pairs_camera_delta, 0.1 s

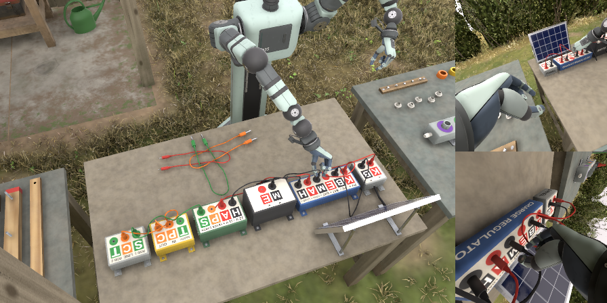R 353 86 1341, -4 99 15, 96 0 27, 10, tips 13 23 104, 13 55 105, 5 37 63, -9 34 55. L 618 -361 1471, -50 67 55, -41 -74 53, 14, tips 13 -21 104, 13 -58 105, 5 -37 62, -8 -34 56. Base. Camera 1238, 0 -58 -81

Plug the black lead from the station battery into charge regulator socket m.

R: position x=-2 y=-1 z=+2 grip=-1 thumb thumb_x=+0 thumb_y=+0 thumb_z=+0 index index_x=+0 index_y=+1 index_z=+0 middle middle_x=+0 middle_y=+0 middle_z=+0 ring ring_x=+0 ring_y=+0 ring_z=+0 | L: position x=+0 y=+0 z=+0 rotation rx=-0.1 ry=+0.0 rz=+0.0 grip=+1 thumb thumb_x=+0 thumb_y=+0 thumb_z=+0 index index_x=+0 index_y=+0 index_z=+0 middle middle_x=+0 middle_y=+0 middle_z=+0 ring ring_x=+0 ring_y=+0 ring_z=+0 | base forward=+0 left=+0 turn_left=+0.0
